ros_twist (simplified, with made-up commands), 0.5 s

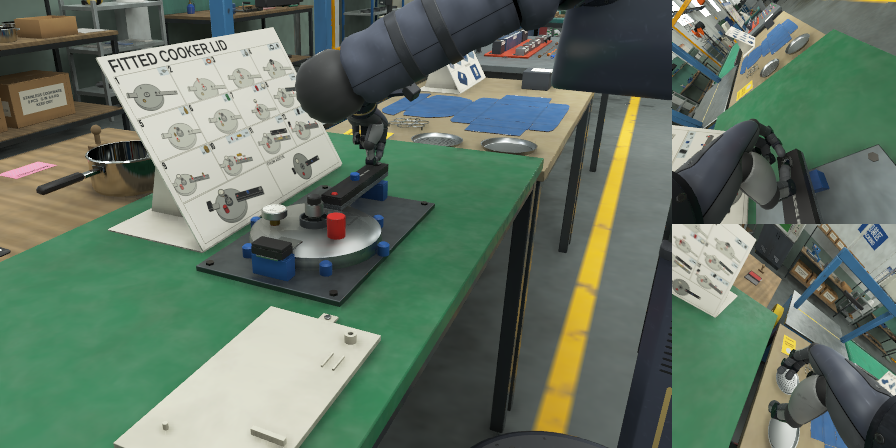R 419 -436 312, 0 0 -100, 100 0 0, 40, tips 15 19 124, 24 75 125, 6 74 125, -10 40 66, -21 39 60. L 492 -24 74, 0 0 -100, -31 95 0, 5, tips 17 -32 107, 18 -60 108, 6 -43 74, -10 -40 66, -21 -39 59. Camera -139 1005 457, 53 -75 -39, -82 -58 -1

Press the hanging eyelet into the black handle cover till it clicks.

right_twist: {linear: {x: 0.000, y: 0.000, z: 0.000}, angular: {x: 0.00, y: 0.00, z: 0.00}}
right_gripper: {position: 0.041}
right_thumb: {thumb_x: 0.000, thumb_y: 0.000, thumb_z: 0.000}
right_index: {index_x: 0.000, index_y: 0.000, index_z: 0.000}
right_middle: {middle_x: 0.000, middle_y: 0.000, middle_z: 0.000}
right_ring: {ring_x: 0.000, ring_y: 0.000, ring_z: 0.000}
right_little: {little_x: 0.000, little_y: 0.000, little_z: 0.000}
left_twist: {linear: {x: 0.000, y: 0.000, z: 0.000}, angular: {x: 0.00, y: 0.00, z: 0.00}}
left_gripper: {position: 0.000}
left_thumb: {thumb_x: 0.001, thumb_y: -0.014, thumb_z: 0.002}
left_index: {index_x: 0.000, index_y: 0.015, index_z: 0.001}
left_middle: {middle_x: 0.000, middle_y: 0.000, middle_z: 0.000}
left_ring: {ring_x: 0.000, ring_y: 0.000, ring_z: 0.000}
left_little: {little_x: 0.000, little_y: 0.000, little_z: 0.000}
